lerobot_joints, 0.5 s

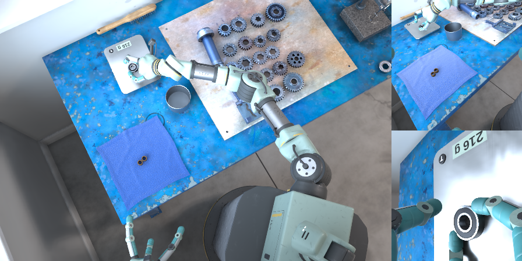R joints 57 49 -49 66 -146 50 9, 738 -487 32, 80 -9 -59, -59 7 -81, 40, tips 0 -28 147, 25 13 147, -25 13 147. L joints 61 37 -22 120 -106 96 -105, 437 74 279, 12 -89 -44, -89 -29 34, 142, tips 0 82 147, 71 -41 147, -71 -41 147. Torso joints 350. Camera 336 17 1327, 6 -24 -97, -96 -28 1
{"right_j1.pos": 57.3, "right_j2.pos": 49.4, "right_j3.pos": -48.8, "right_j4.pos": 66.3, "right_j5.pos": -145.5, "right_j6.pos": 50.3, "right_j7.pos": 8.6, "right_grip.pos": 28, "right_thumb_x.pos": 0.0, "right_thumb_y.pos": -27.8, "right_thumb_z.pos": 146.8, "right_index_x.pos": 25.0, "right_index_y.pos": 13.0, "right_index_z.pos": 146.5, "right_middle_x.pos": -25.0, "right_middle_y.pos": 13.2, "right_middle_z.pos": 146.6, "left_j1.pos": 60.7, "left_j2.pos": 37.1, "left_j3.pos": -22.1, "left_j4.pos": 119.6, "left_j5.pos": -105.9, "left_j6.pos": 96.0, "left_j7.pos": -105.3, "left_grip.pos": 100, "left_thumb_x.pos": 0.0, "left_thumb_y.pos": 82.0, "left_thumb_z.pos": 146.6, "left_index_x.pos": 71.1, "left_index_y.pos": -41.0, "left_index_z.pos": 146.5, "left_middle_x.pos": -71.1, "left_middle_y.pos": -41.0, "left_middle_z.pos": 146.5, "t1.pos": 349.9}

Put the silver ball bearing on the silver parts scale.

{"right_j1.pos": 59.2, "right_j2.pos": 49.0, "right_j3.pos": -49.2, "right_j4.pos": 65.4, "right_j5.pos": -144.8, "right_j6.pos": 51.5, "right_j7.pos": 7.1, "right_grip.pos": 34, "right_thumb_x.pos": 0.0, "right_thumb_y.pos": -38.9, "right_thumb_z.pos": 146.9, "right_index_x.pos": 24.0, "right_index_y.pos": 20.6, "right_index_z.pos": 144.2, "right_middle_x.pos": -23.9, "right_middle_y.pos": 21.1, "right_middle_z.pos": 144.1, "left_j1.pos": 60.7, "left_j2.pos": 37.1, "left_j3.pos": -22.1, "left_j4.pos": 119.6, "left_j5.pos": -105.9, "left_j6.pos": 96.0, "left_j7.pos": -105.3, "left_grip.pos": 100, "left_thumb_x.pos": 0.0, "left_thumb_y.pos": 82.0, "left_thumb_z.pos": 146.6, "left_index_x.pos": 71.1, "left_index_y.pos": -41.0, "left_index_z.pos": 146.5, "left_middle_x.pos": -71.1, "left_middle_y.pos": -41.0, "left_middle_z.pos": 146.5, "t1.pos": 349.9}
